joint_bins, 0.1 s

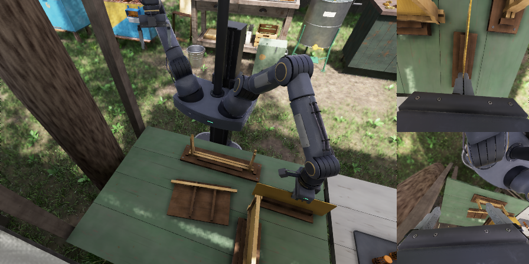R joints -47 -31 -1 102 -18 105 4, 205 -216 449, 24 17 -96, -57 82 0, 110. L joints 27 34 -21 75 -5 61 60, 420 557 121, -3 -1 -100, -98 -19 3, 1. Torso joints 516. Base. Camera 868 404 845, -56 -35 -75, -51 86 -2

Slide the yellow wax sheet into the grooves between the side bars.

128 128 128 128 128 128 128 255 128 127 128 128 128 129 128 2 128 128 128 128
